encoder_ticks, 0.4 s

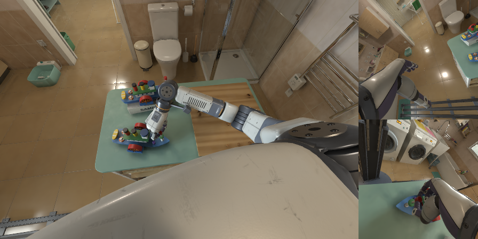R joints 32 27 -49 101 78 -88 -68, 389 -47 114, -2 1 -100, -52 86 2, 5, tips 18 33 106, 19 60 108, 6 45 63, -10 43 56, -22 41 51. L joints -49 78 99 112 95 -103 11, 337 506 532, 0 0 -100, -100 0 0, 96, tips 15 12 123, 21 -106 124, 4 -106 125, -13 -107 122, -28 -104 102. Torso joints 872. Base. Head -23 60. Camera 111 -26 706, 46 -19 -87, -39 -92 0
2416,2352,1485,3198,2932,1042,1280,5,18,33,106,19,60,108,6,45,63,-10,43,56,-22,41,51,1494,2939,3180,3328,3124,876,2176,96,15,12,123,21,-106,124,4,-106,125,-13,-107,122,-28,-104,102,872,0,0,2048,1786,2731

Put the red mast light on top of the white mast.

2416,2352,1485,3197,2932,1042,1280,15,17,24,106,17,69,107,6,44,68,-10,41,59,-22,40,53,1494,2939,3180,3328,3124,876,2175,96,15,12,123,21,-106,124,4,-106,125,-13,-107,122,-28,-104,102,872,0,0,2048,1788,2731
